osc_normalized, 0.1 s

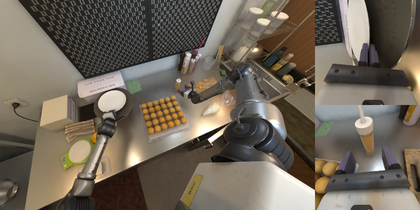R 379 -637 912, 89 -32 -32, -34 -94 0, 70. L 636 -108 986, 67 -56 -48, -37 30 -88, 5. Base. Head -52 61. Camera 200 -52 1640, 30 -39 -87, -79 -61 0

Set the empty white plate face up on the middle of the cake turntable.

[0.000, 0.000, 0.000, 0.000, 0.000, 0.000, -0.48, 0.000, 0.000, 0.000, 0.000, 0.000, 0.000, 0.64, 0.000, 0.000, 0.000, 0.000, 0.000]
